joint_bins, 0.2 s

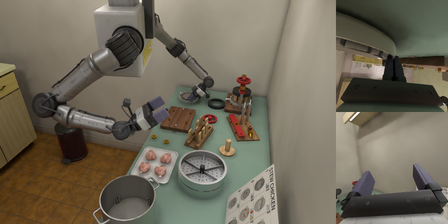R joints -59 10 25 139 -8 44 35, 199 -324 1256, 82 28 49, 28 -96 9, 94. L joints 29 48 -69 58 88 -89 21, 300 441 861, -67 -21 -71, 30 -95 0, 2. Torso joints 665. Base. Camera 308 -1129 1757, -9 84 -54, 99 11 0

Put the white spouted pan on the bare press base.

128 128 129 128 128 128 128 255 125 140 134 157 135 126 151 0 128 128 128 128
